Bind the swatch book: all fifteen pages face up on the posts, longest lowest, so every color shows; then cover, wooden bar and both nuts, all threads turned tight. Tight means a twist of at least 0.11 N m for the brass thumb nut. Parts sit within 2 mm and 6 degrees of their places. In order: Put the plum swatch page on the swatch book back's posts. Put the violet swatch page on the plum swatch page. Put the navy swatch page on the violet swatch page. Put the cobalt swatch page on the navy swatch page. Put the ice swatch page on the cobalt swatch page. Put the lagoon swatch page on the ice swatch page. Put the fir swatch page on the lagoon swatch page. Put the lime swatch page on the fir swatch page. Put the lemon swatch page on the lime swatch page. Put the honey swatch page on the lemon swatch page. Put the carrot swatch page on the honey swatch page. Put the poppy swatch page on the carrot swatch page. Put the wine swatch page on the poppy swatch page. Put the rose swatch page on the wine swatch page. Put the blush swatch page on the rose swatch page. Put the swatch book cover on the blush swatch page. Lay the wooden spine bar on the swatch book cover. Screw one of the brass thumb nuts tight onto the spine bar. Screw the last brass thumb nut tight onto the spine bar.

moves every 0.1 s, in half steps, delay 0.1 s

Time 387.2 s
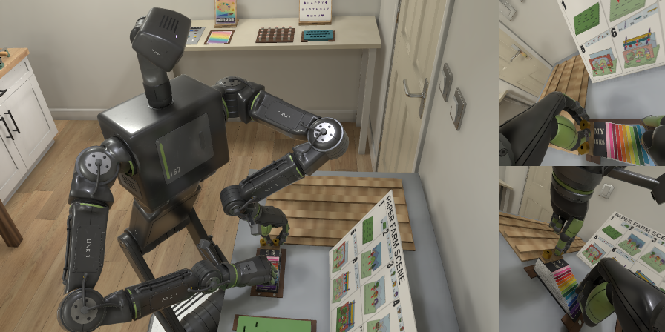C539 R489758443528592528589464529000t521544580i517548625m506544574r490540566l478538560e391703386 L496751471500600501408500461012t515467624i524440626m506440626r489457556l478458551e533667479

L500500500498446501500t500501500i500499500m500499500
L498500501499422502500t501502500i500497500m500498500
L499498502499406502500t501504500i500495500m500496500
L501498502500398500500t501506500i500493499m500495499r500502502l500501501
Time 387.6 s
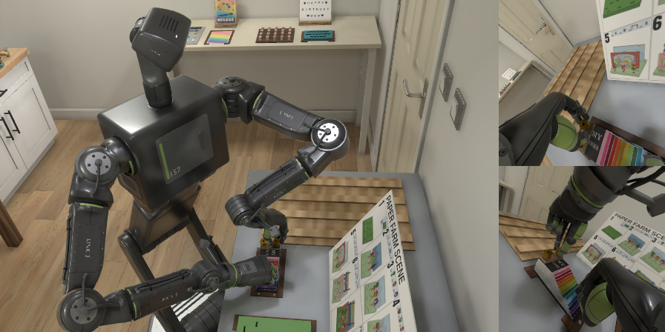C539 R489758443528592528589464529000t521544580i517548625m506544574r490540566l478538560e391703386 L497752470500600500435500424017t514469624i525437626m506437626r489457556l478458551e536671482

L501494502500394500500t500504500i499494499r500502506l501502505e526514544
L501488504498394501500i499497500m500498500r500500505l500501503
L501486504498396501500i499500500r500500503l501502505
L499486504499396502500i500502500r500500502l500500503e532502572
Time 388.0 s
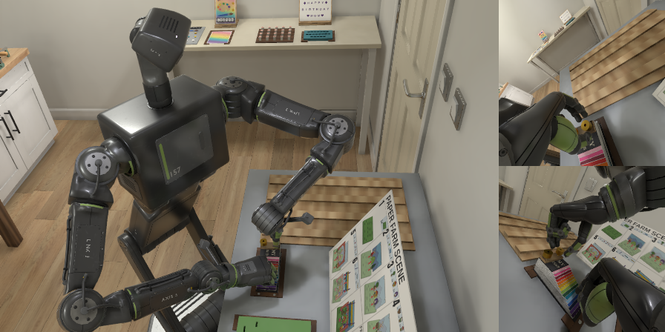C539 R489758443528592528589464528000t521544580i517548625m506544574r490540566l478538560e391703386 L497750470500600500509500400027t515473624i524431626m506433625r490459561l478459555e541674492

L499490504498394501500e530500579
L501494502498394501500r500500502l500500502e527506588
L499498502498394501500r500500502
L499498502498396501500r500500502e517502597
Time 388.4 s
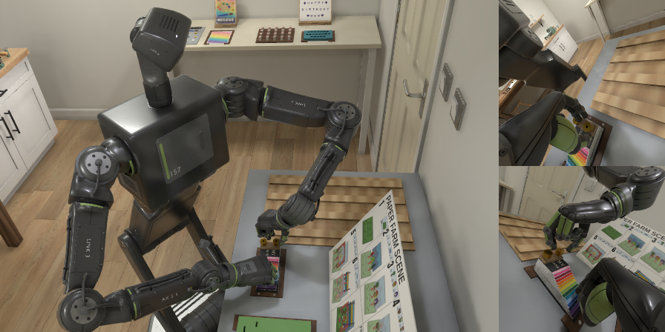C539 R489758443528592528589464529000t521544580i517548625m506544574r490540566l478538560e391703386 L497748470500600500578500437026t515474624i524433625m506433625r490459563l478460558e548675509

L499500504498396501500r500500502l501500501
L499500502498394501500e506492601
L497498503498396501500
L497498503498396501500r500501501l500501501
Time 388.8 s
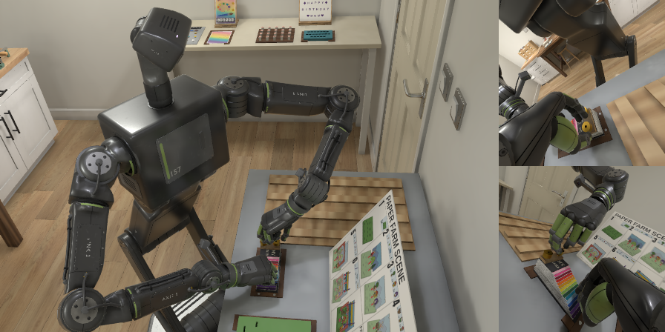C539 R489758443528592528589464529000t521544580i517548625m506544574r490540566l478538560e391703386 L497749471500600500599500512026t515474624i524433625m506433625r490459565l479460559e551675531

L497500503500406500500
L496502499498418501500
L496506499498436501500e486520544
L496508499499456502500
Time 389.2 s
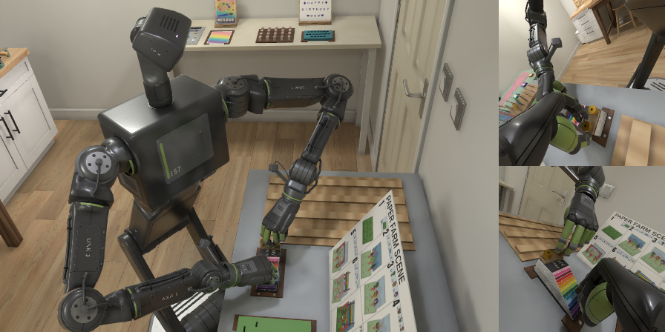C539 R489758443528592528589464529000t521544580i517548625m506544574r490540566l478538560e391703386 L497749471500600500571500571026t515474624i524433625m506433625r490460566l478461560e549674547

L498510501500476500500
L498508501
hold
hold
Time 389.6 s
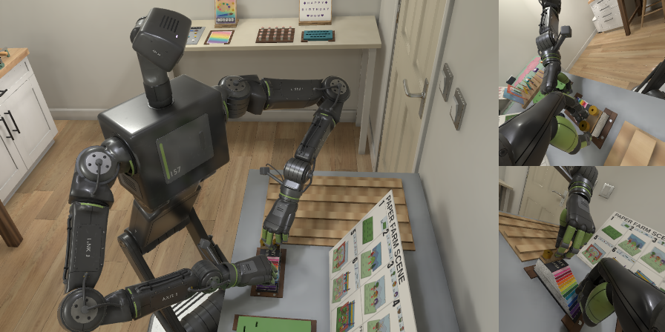C539 R489758443528592528589464529000t521544580i517548625m506544574r490540566l478538560e391703385 L496751471500600500559500581026t515474624i524433625m506433625r490460566l478461560e547678551

hold
Lt500496500i500505500m500505500
hold
Lt500496500i500505500m500505500
Lt500496500i500505500m500505500
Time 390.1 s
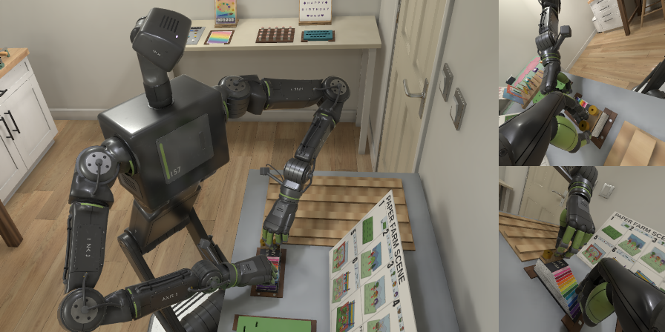C539 R489758443528592528589464529000t521544580i517548625m506544574r490540566l478538560e391703385 L496751471500600500559500581018t515470624i524437625m506437626r490460566l478461560e547678551

Li500505500m501500500
Lt500501500i500506500
Lt501498499i499502499m500503498
Lt501491497i499504498m499507497r500499498l501499498
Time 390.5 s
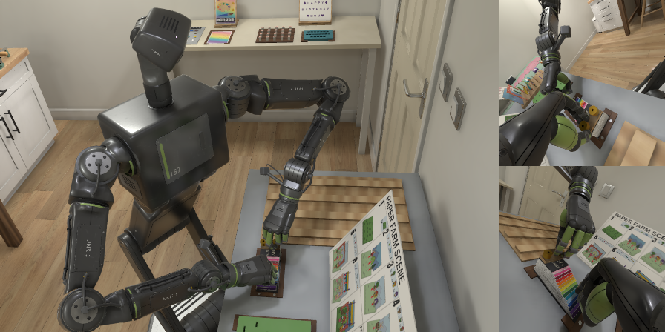C539 R489758443528592528589464529000t521544580i517548625m506544574r490540566l478538560e391703385 L496751471500600500559500581016t515470624i524442626m507437626r490460566l478461560e547678551

Lt502487496m499508497r500500497
Lt501488497i499505498m500507498l501499497
L498498501500506500500r500500497l501500497
L498498501500524500500r500500497
L498498501500544500500r500500497l500500498
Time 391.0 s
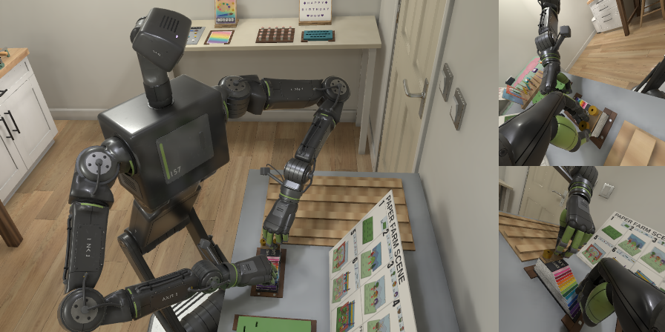C539 R489758443528592528589464529000t521544580i517548625m506544574r490540566l478538560e391703385 L496751471500600500561500580013t515468624i524442625m506438625r490460563l479460557e547677551

L498498501500562500500r500500497l500500498
L498498501500572500500
L498500501502584499500r500499497l500499498
L498500501502598499500t500488496l500499498
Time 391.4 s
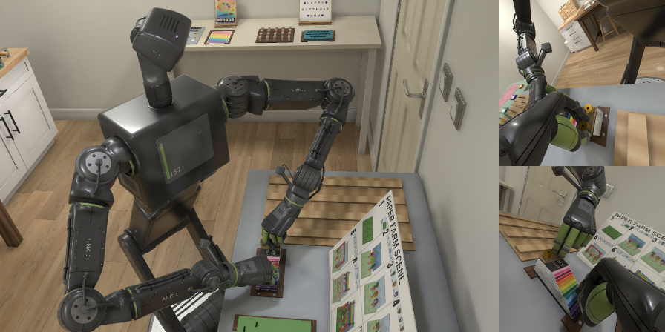C539 R489758443528592528589464529000t521544580i517548625m506544574r490540566l478538560e391703385 L497751471500600500588500548013t516468624i524442625m506439625r490460559l479460554e549675543

L498498499500608500500t500486496i499506498m500508497r500499498l500499498
L498498499500612500500t499484495r500499498l500499498e496504392
L498500499502612499500
L498500501501612498500i498507498r500499499l500499499
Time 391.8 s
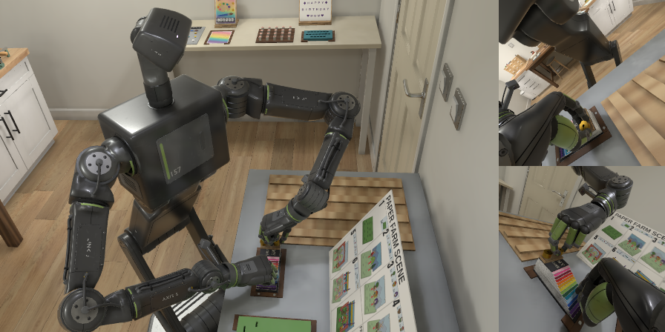C539 R489758443528592528589464529000t521544580i517548625m506544574r490540566l478538560e391703386 L497751471499600500596500473012t517468624i524442625m506440625r490459557l478459552e550677523

L498500501499612498500i498508497r500498499e475498399
L498500499499614498500
L498500499501614498500e468488409
L496500499499614498500
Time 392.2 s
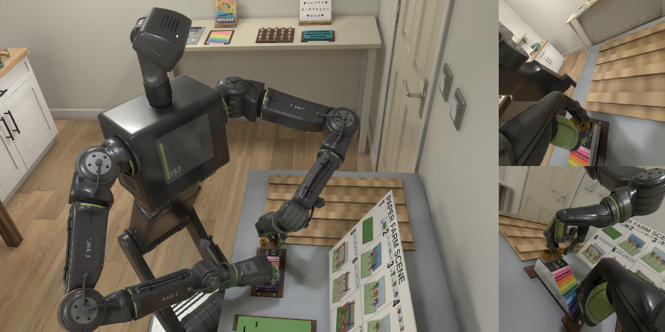C539 R489758443528592528589464529000t521544580i517548625m506544574r490540566l478538560e391703386 L497751471499600500545500410012t517468624i524442625m507440625r490457555l478458551e545677502

L496500499499612498500t497484495i498507498
L496500499499612498500e467484439
L496500499499612498500
L496500499499612498500
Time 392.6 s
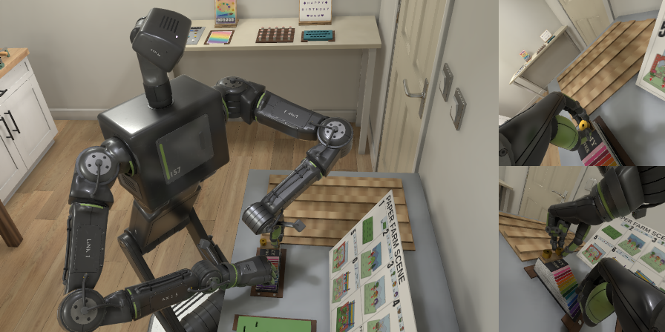C539 R489758443528592528589464529000t521544580i517548625m506544574r490540566l478538560e391703386 L497751470499600501463500407012t517467624i524441625m507439625r490457555l478458551e539674487

L496500501499600498500t497486495m499509496
L496500501498574501500
L496500501498544501500
L496500501498520501500
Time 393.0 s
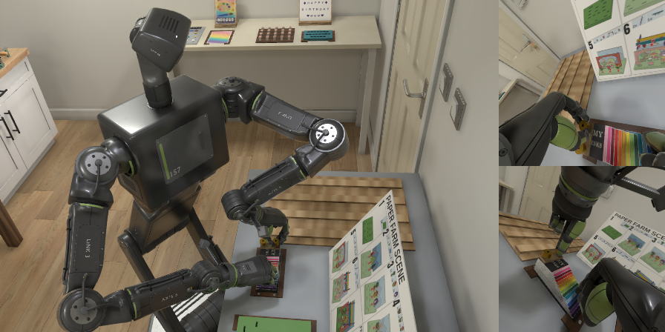C539 R489758443528592528589464529000t521544580i517548625m506544574r490540566l478538560e391703386 L497751470500600501411501454012t515467624i524441626m506439625r490457555l478458551e534669481

hold
hold
L498500501498488501500t499492497i499504498m500505498
L498500501498470501500t500499500i500501500m500501500
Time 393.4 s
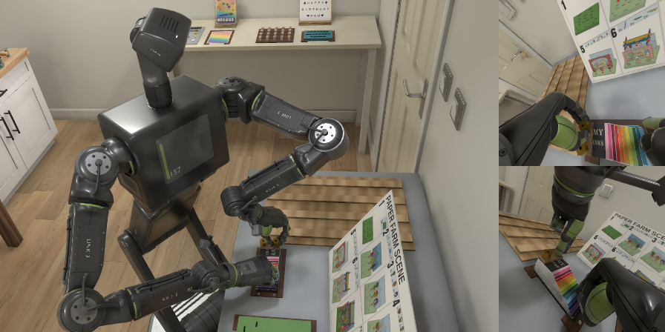C539 R489758443528592528589464529000t521544580i517548625m506544574r490540566l478538560e391703386 L497752470500600501408500462012t515467624i524442625m506438626r490457555l478458551e534668480

L500500500498444501500t500502500i500498500m500498500
L501500502499422502500t501504500i500496500m500497500
L501500504499406502500t501506500i500492499m500496499r500501502l500501501e518518530
L499498504500398500500t501504500i500492499m500497499r500502504l501502504
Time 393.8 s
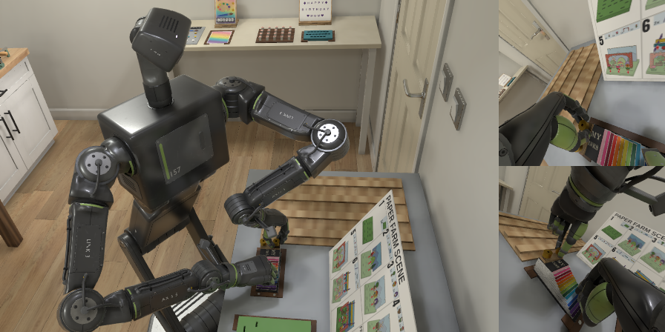C539 R489758443528592528589464529000t521544580i517548625m506544574r490540566l478538560e391703386 L497752470500600500429500429017t514469624i524439626m506435626r490457555l478458551e536672483

L501492504500394500500i500495500r500502507l501503504
L502488506499394502500i500499500m501500500r500500505l501501505
L502484506498394501500r500501503e533504565
L500486506498392501500i500501500m500501500r500500502l500500503e532496572
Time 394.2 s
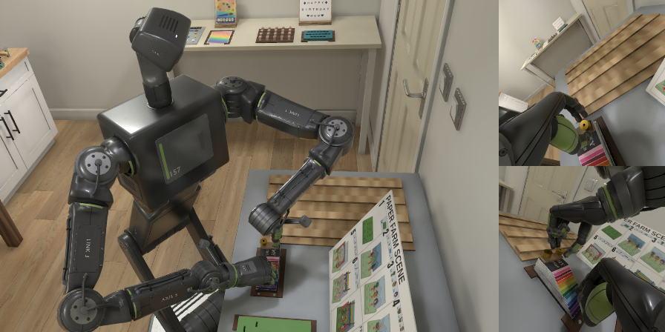C539 R489758443528592528589464529000t521544580i517548625m506544574r490540566l478538560e391703386 L497750470500600500500500400026t515473624i524432625m506432625r490459562l479461555e542675493

L499490504498394501500r500500502
L499496504498396501500r500500502l500500502
L497498505500394500500r500500502
L497498503500394500500e517498597
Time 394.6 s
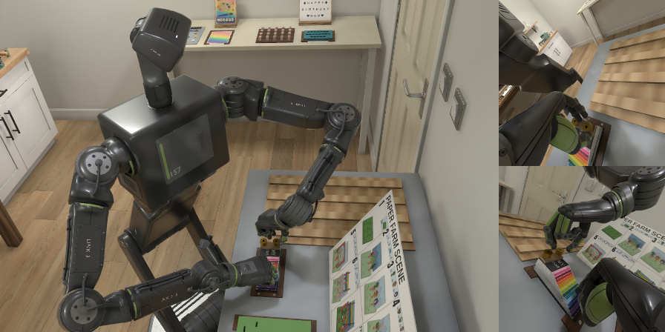C539 R489758443528592528589464529000t521544580i517548625m506544574r490540566l478538560e391703386 L497749471500600500572500431025t515473624i524433625m506433625r490459564l478461558e548676511

L497498503498394501500r500501501
L497500503498394501500
L495500504498396501500e498490595
L496498501498398501500
